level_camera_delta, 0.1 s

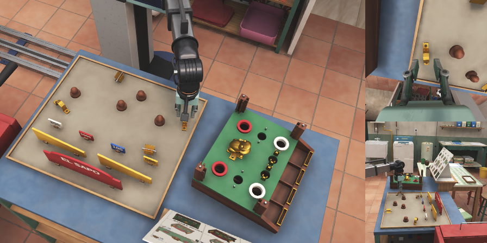R 53 1075 663, 0 100 0, -100 0 7, 36. Base. Camera 1147, 3 86 50, 100 -4 0

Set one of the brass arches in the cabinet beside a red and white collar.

R500522500500501500499
